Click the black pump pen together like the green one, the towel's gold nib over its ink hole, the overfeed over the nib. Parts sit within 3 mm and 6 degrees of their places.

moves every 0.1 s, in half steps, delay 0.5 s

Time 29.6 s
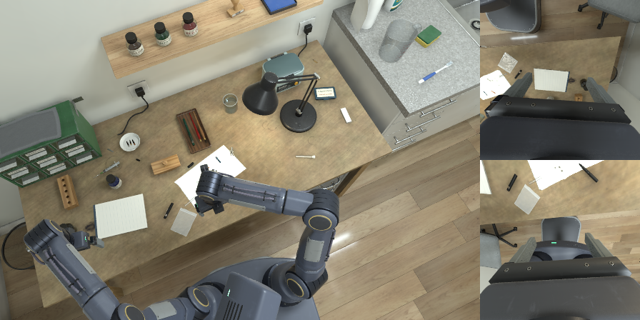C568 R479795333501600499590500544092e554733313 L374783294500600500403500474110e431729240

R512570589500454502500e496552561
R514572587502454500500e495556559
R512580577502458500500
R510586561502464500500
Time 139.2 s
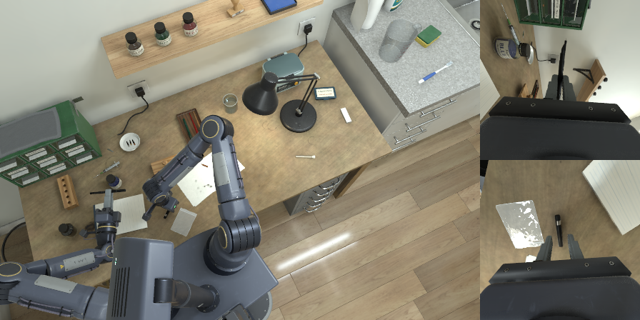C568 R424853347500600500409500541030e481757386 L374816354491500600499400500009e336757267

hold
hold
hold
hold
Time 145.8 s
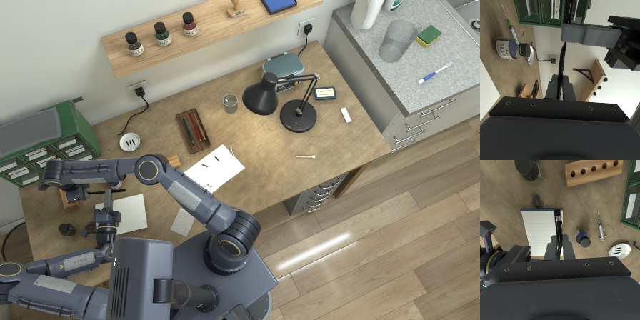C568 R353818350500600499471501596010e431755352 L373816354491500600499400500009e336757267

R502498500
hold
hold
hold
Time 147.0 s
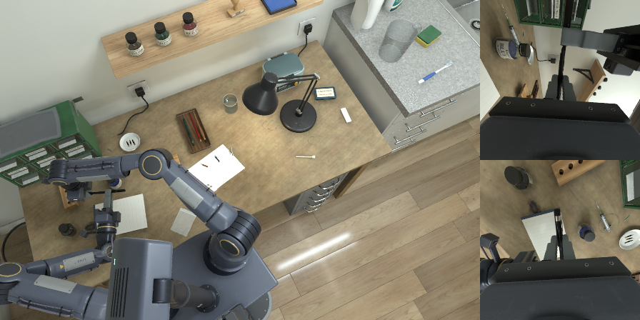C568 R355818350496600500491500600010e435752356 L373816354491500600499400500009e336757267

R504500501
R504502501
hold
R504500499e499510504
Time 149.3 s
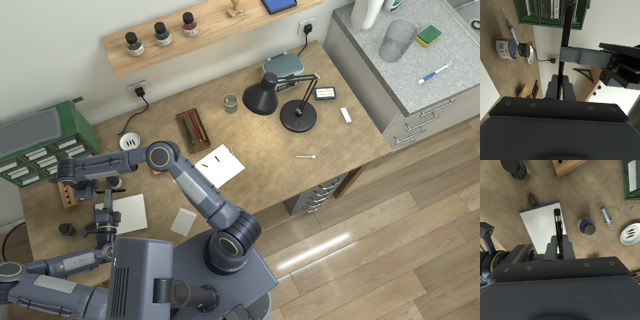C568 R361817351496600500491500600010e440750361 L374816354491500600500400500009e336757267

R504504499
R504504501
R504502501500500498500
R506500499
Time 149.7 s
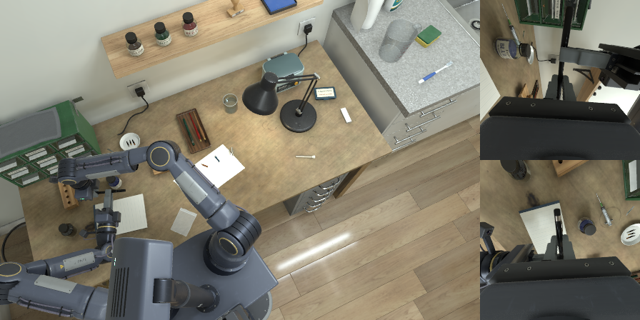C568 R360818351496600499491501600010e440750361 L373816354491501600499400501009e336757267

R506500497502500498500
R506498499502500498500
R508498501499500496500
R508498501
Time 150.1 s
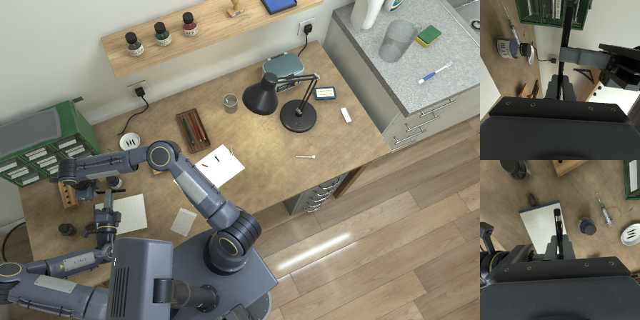C568 R361818351496600499491501600010e440750361 L374817354491501600499400501009e336757267

hold
hold
hold
R510498500
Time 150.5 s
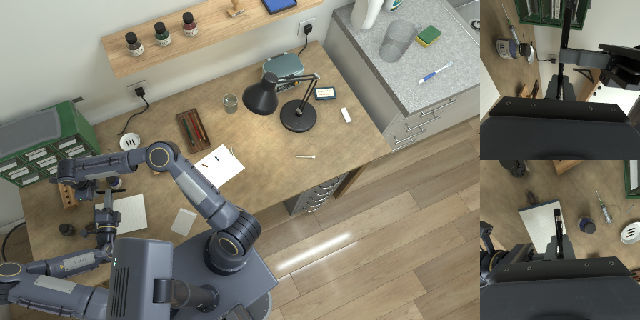C568 R361818351498600500491500600010e440750360 L374816354491500600499400500009e336757267

R518498501
R520498501
R518498501
R516498499
R512498500
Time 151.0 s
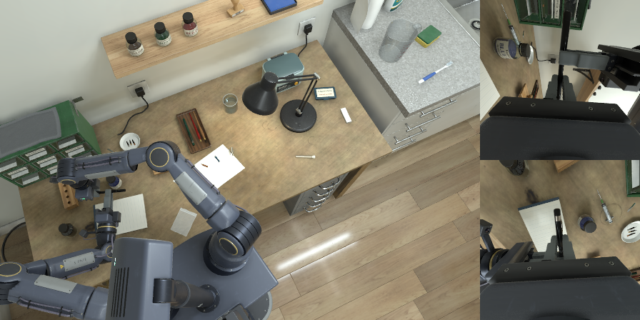C568 R362818351499600499491501600010e440750360 L373816354491500600499400500009e336757267

R510498500
R508498501501500496500
R508498501502500498500
R508498499
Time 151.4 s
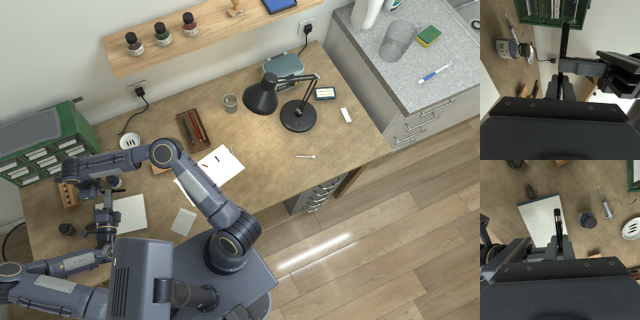C568 R365818351499600499491501600010e443748362 L373816354491500600499400500009e336757267

R514498500498500502500
R518498501
R520498501500500500500
R522500500
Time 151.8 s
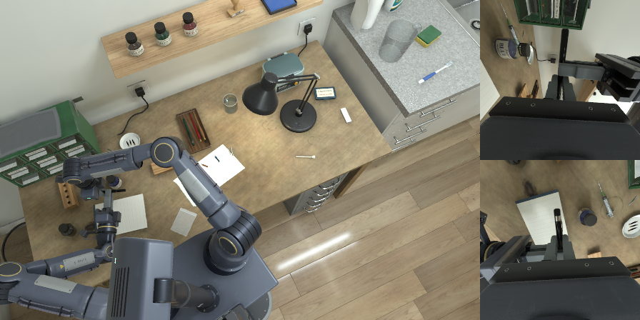C568 R367818352500600500491500600010e444748363 L374816354491500600499400500009e336757267

R522500500
R525500502
hold
R516500501
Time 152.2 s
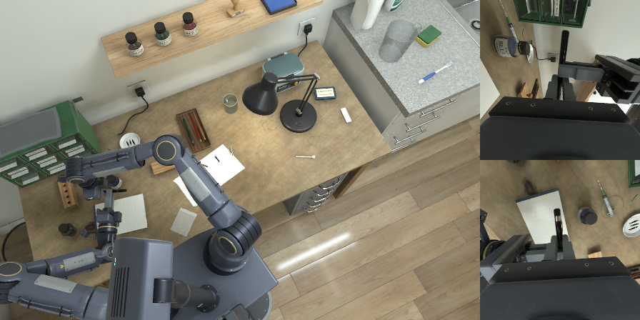C568 R368817352498600499491501600010e446747364 L375816354492500600500400500009e336757267

R508500499
R500500498
R494500499
R489500498
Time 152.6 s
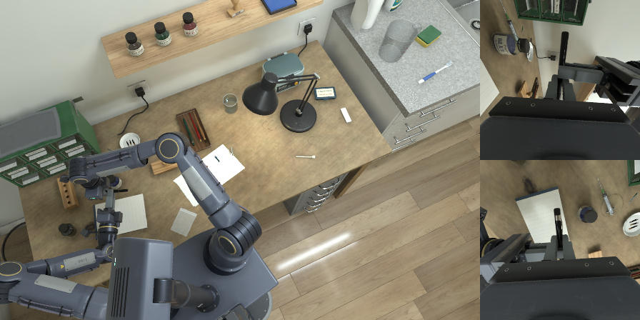C568 R370817352497600499491500600011e448746366 L376816354494500600499400500010e336757267

R489500498
R491498497
hold
hold
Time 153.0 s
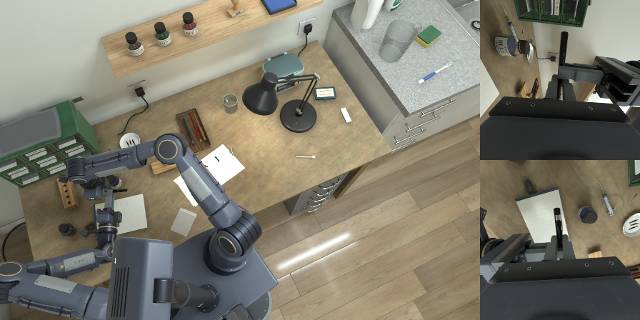C568 R369818352498600500491500600010e447746365 L375816354492500600499400500009e336757267

R502498500
R504498499
R506498499e503506506
hold
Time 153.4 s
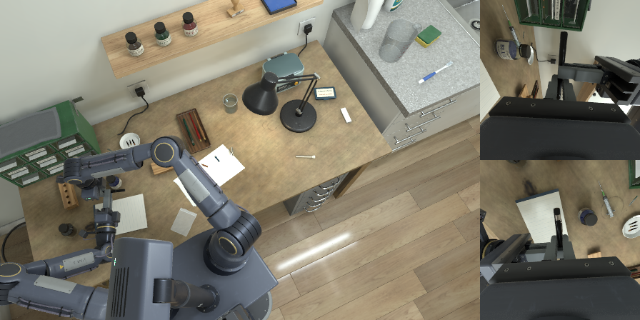C568 R367818352500600500490500600010e444747363 L373816354491500600499400500009e336757266

R502498500
hold
L504498499500500502521
hold
hold
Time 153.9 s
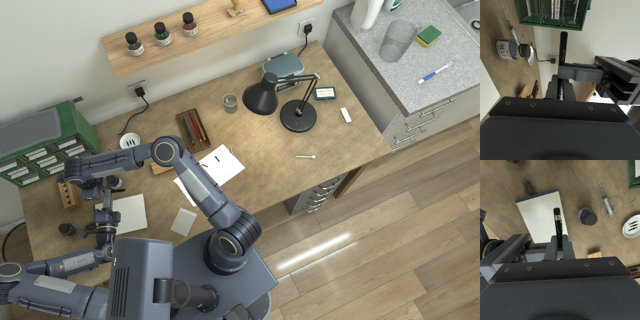C568 R368818352499600500491500600010e445747364 L373816354491500600499400500009e336757267

hold
hold
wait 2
L502498489
L505498479
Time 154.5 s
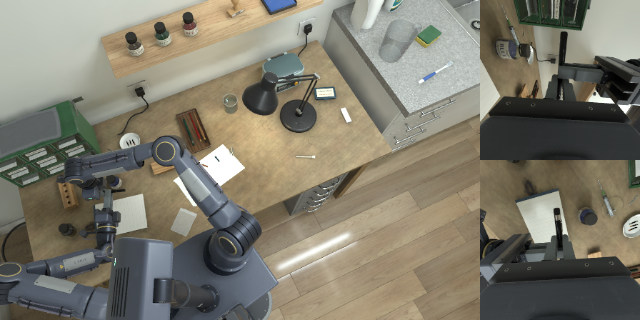C568 R368818352499600500491500600010e445748364 L373816354491500600499400500013e336757267

L504498463
R508500499 L502494449
R528506496500494500500 L487476435
R554514493500486500500 L472458428
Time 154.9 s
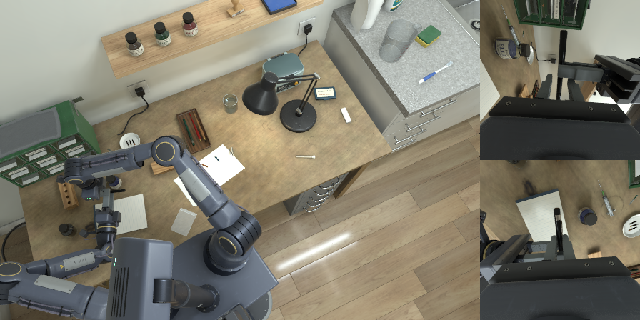C568 R368818352499600500491500600010e445748364 L374816354491500600500400500030e336757267

R586524492500474500500 L466450430500500500500
R606532489500466500500e575490549 L471454444
R617538487500458500500 L477464459
R617540487498454500500 L484476474
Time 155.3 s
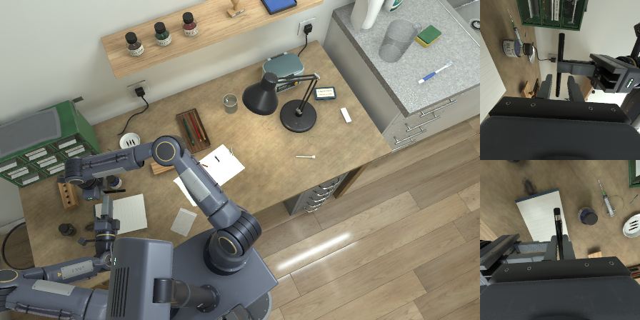C568 R368818351499600500491500600010e445748364 L373815345491500600500400500030e335757262

R617544485498454498500 L492486487
R611552486500454498500e566508530
R588574490500456500500e543530527
R562592492500460500500e516550524
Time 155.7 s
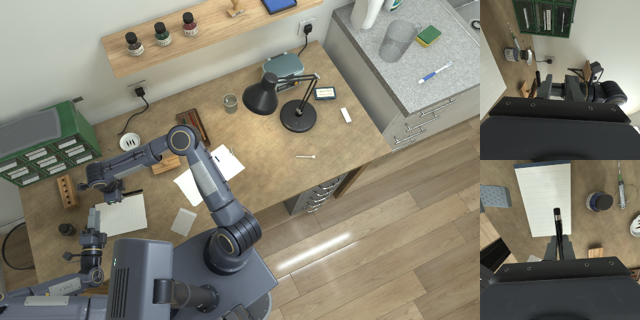C568 R386824350499600500471500596010e456745372 L367806331491501600499400500030e339742247

R538592494500470500500
R522578496500478500500
R512556498
R504534499
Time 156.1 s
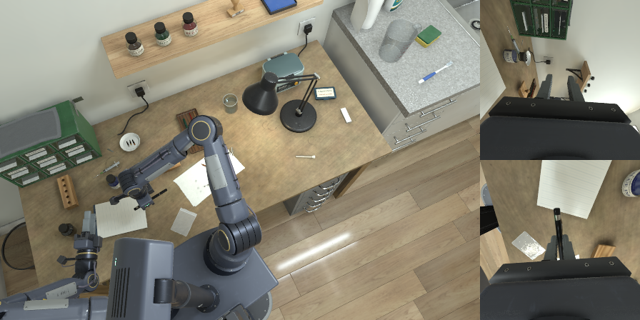C568 R409835347499600500441500581010e472744379 L365804329491500600499400500030e342736243

R500520500
R500514498
hold
R502500500
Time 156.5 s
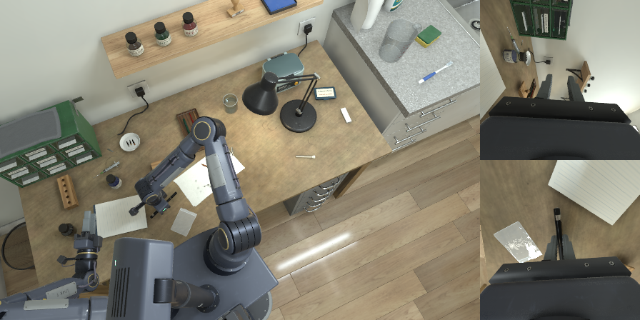C568 R417853346500600499425501567010e474754383 L365804329491500600499400500030e342736243

hold
hold
R502498500500500500518
hold
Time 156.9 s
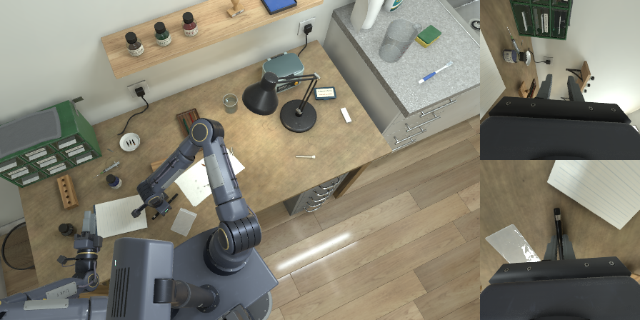C568 R416857346500600499425500567010e472757383 L365804329491500600499400500030e342736243

hold
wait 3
R502488500
R502468500
R502444500e518470497
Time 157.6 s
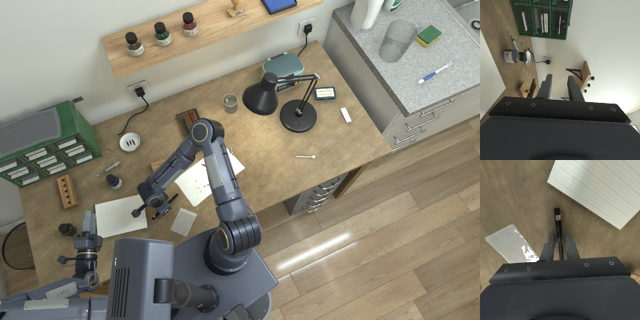C568 R417857346500600499425500567028e472757384 L365804329491500600499400500030e342736243

R502426498e521462495
R502416500e525452492
R502416500e524450488
R502426500e522458488
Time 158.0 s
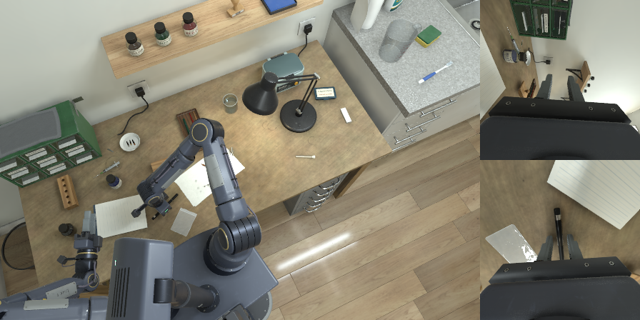C568 R417857346500600499425500567028e472757383 L365804329491500600499400500030e342736243

R502442500e517470491
R502464500
hold
R502496500
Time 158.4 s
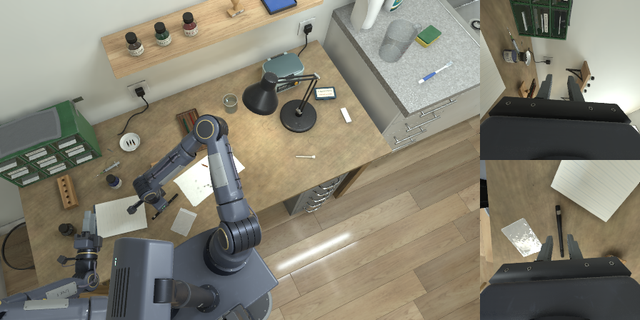C568 R416842346499600499425500567028e477748382 L365804329491500600499400500030e342736243

hold
hold
R502500498
hold
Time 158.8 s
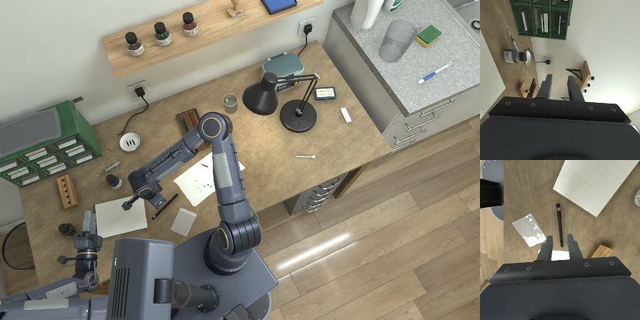C568 R417830346499600499425500567028e480741380 L365804329491500600499400500030e342736243

hold
hold
hold
hold
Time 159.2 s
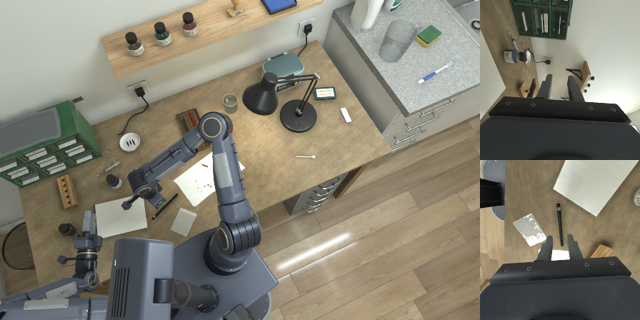C568 R417830346500600499425500567028e481741380 L365804329491500600499400500030e342736243

hold
hold
hold
hold
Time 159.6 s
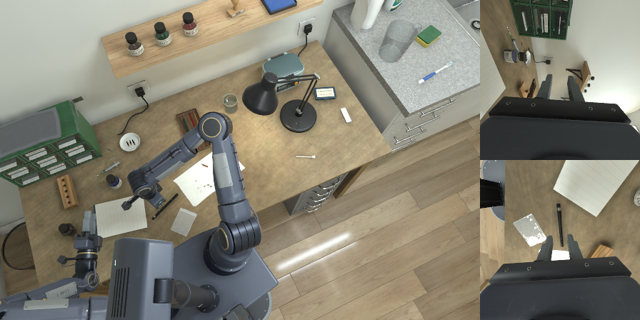C568 R416830346500600499425500567028e480741380 L365804329491500600499400500030e342736243

done
